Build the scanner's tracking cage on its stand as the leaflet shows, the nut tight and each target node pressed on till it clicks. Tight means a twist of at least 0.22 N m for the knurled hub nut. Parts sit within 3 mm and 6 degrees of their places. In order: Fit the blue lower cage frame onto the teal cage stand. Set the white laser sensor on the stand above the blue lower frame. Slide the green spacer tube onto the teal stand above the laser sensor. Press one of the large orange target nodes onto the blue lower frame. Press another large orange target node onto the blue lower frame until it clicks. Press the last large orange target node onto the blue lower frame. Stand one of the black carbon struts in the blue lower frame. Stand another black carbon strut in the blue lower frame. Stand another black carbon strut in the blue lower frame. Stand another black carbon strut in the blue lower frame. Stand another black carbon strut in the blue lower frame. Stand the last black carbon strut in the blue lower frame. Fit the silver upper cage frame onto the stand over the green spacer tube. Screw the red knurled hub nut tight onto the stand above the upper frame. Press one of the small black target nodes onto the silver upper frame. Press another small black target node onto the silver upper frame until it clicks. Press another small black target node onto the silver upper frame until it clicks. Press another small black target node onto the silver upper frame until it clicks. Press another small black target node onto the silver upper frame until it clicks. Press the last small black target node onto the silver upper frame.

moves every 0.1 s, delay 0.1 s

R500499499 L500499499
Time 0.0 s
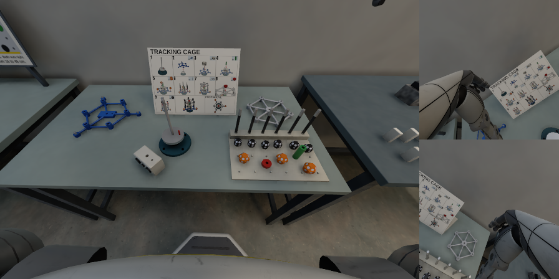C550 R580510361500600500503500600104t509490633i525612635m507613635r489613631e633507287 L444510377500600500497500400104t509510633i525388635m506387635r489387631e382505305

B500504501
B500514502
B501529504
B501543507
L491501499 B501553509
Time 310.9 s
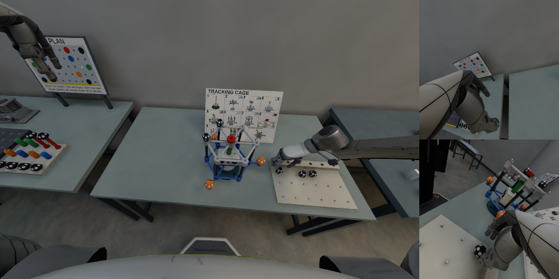C550 R591658340500600500400500508043t514521634i525581635m506580635r489544571e644550285 L401544347500600500546500411035t513484634i516413636m507453580r489457571e354515259

hold
hold
R500499500
R499499500
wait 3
R500506498
R500513498
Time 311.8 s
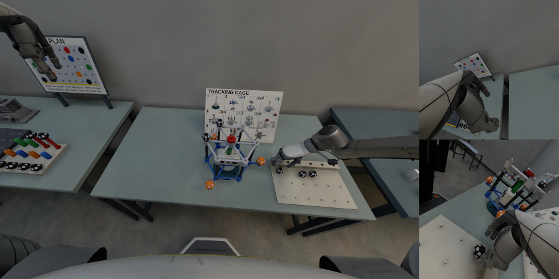C550 R591658340500600500400500508043t514521634i525581635m506580635r489544571e644550286 L401544347500600500546500411035t513484634i516413636m507453580r489457571e354515259

R500519499
R500520499
R500517498
R499511499
R500505499501500500500
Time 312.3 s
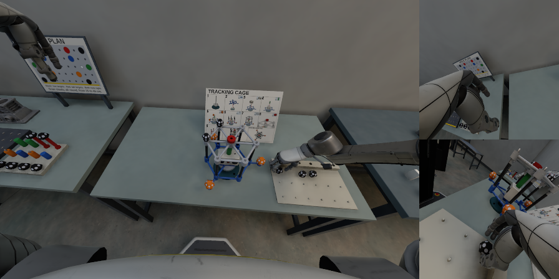C550 R591667340500600499400500508043t514521634i525581635m506580635r489544571e642557287 L401544347500600500546500411035t513484634i516413636m507453580r489457571e354515259

R500502499
hold
hold
hold
Rt500503500i500496500m500497500
Rt501505500i500495500m500496500
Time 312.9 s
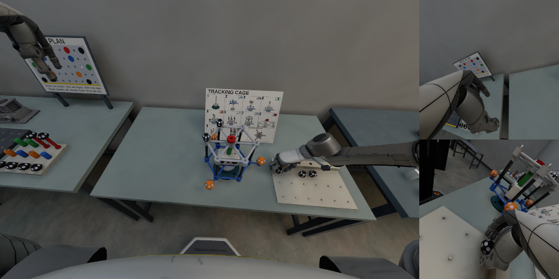C550 R591668340500600500400500508042t514521634i525580635m506580635r489544571e642558287 L401544347500600500546500411035t513484634i516413636m507453580r489457571e354515259

Ri500495500m500496500
Rt501504500i500495500m500496500
Rt501504500i500495500m500496500
Rt501504500i500495500m500496500
Rt501504500i500495500m500496500
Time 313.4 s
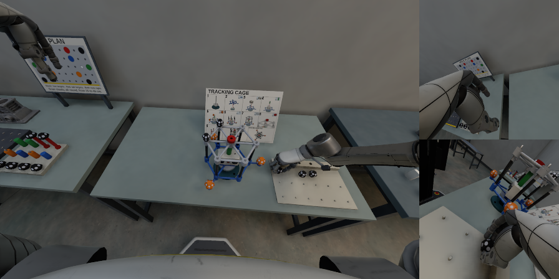C550 R591668340500600500400500508028t515528634i525571635m506573635r489544571e642558287 L401544347500600500546500411035t513484634i516413636m507453580r489457571e354515259

Rt500499500i500495500m501500500
Rt500501500i500499500
Rt501507499i500498499m500497499
Rt501513497i499497498m499495498r500500497
Rt501510498m499496499
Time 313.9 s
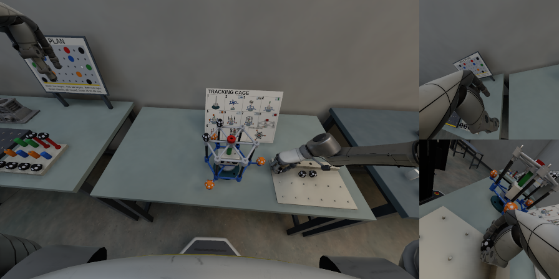C550 R591668340500600500400500508025t515530634i526569635m507573635r489544570e642558287 L401544347500600500546500411035t513484634i516413636m507453580r489457571e354515259

R500495499t501509498i499496499m500495499r500500497
R500487499t500509497r500500497
R500475499t500510498i500495499m500494498r500500497
R500464499t500510498r500500497
R498454499t500511498i499494499m500493498r500501497
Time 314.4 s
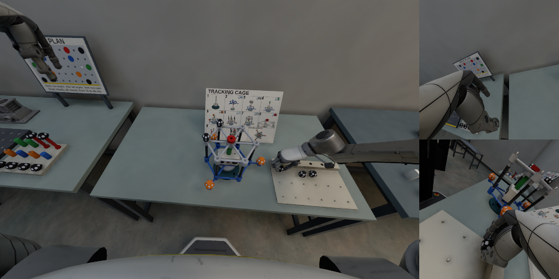C550 R591659340500600501400500508024t515530634i526568635m507573635r489544565e644551285 L401544347500600500546500411035t513484634i516413636m507453580r489457571e354515259

R497448499t500512497r500501497
R493446498499498500500t501513496m500492497r500501497
R488446497499496501500t501514496i499494498r500501498
R481449496499495501500t500513496
R473452495500493500500t500513496r500501499
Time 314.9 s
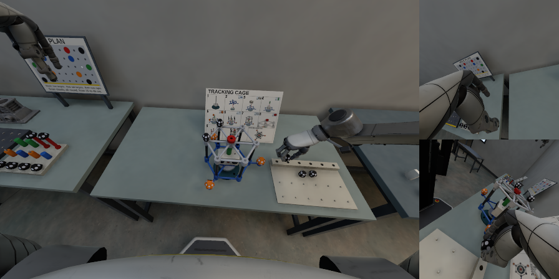C550 R586633339500600501400500503023t515530634i526567635m507572635r489545561e645534280 L401544347500600500546500411035t513484634i516413636m507453580r489457571e354515259

R465458493499491500500t500514496r500501499e491477509
R460464492499489500500t500514497e487480516
R455470491499488500500t500514497
R451476491500487500500t500514497
R449481490500486500500t500514496
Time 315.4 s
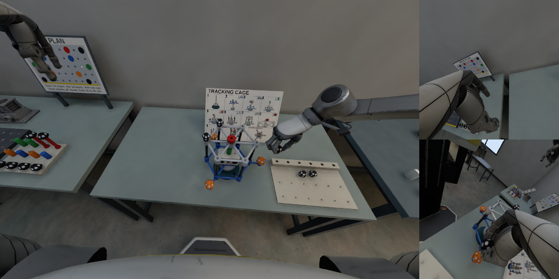C550 R565615335500600500401500484023t515530634i526567635m507572635r489546560e639524287 L401544347500600500546500411035t513484634i516413636m507453580r489457571e354515259

R448484490499486500500t500514496
R448485490499486501500t500514496
R448486489500486501500t500514496
R449487489500486501500t500514496
R450488489500487500500t500514496e462493534
